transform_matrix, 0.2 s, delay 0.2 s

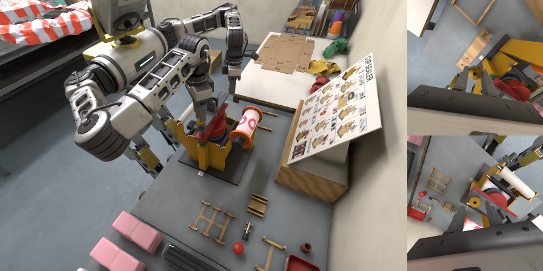R 380 -97 330, 0 1 -100, -74 67 0, 44. L 388 179 250, 1 0 -100, 44 -90 0, 28. Base. Camera 624 -506 749, -33 58 -74, 89 45 -5
right matrix: -0.672 -0.741 0.000 0.380 -0.741 0.672 0.006 -0.097 -0.004 0.005 -1.000 0.330; gripper: 0.044
left matrix: 0.897 0.443 0.007 0.388 0.443 -0.897 -0.001 0.179 0.006 0.004 -1.000 0.250; gripper: 0.028
base: 0.000 0.000 0.000

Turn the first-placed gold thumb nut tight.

right matrix: -0.672 -0.741 0.000 0.380 -0.741 0.672 0.007 -0.097 -0.005 0.004 -1.000 0.330
left matrix: 0.528 0.849 0.006 0.385 0.849 -0.528 0.003 0.123 0.005 0.004 -1.000 0.311; gripper: 0.022
